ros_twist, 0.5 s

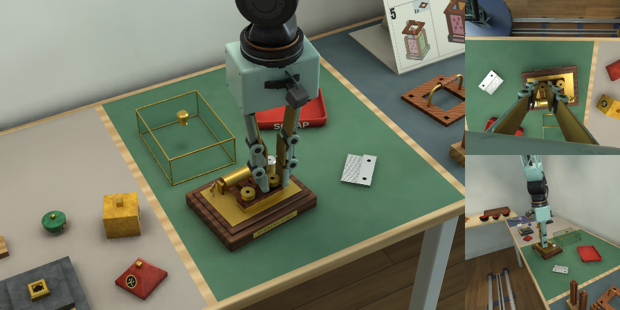R 551 -426 83, 0 0 -100, 99 -11 0, 22. Camera 942 328 862, -30 -69 -66, -91 42 -4

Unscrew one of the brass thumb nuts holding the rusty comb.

twist: {linear: {x: 0.000, y: 0.000, z: 0.000}, angular: {x: 0.00, y: 0.00, z: 0.91}}
gripper: {position: 0.032}
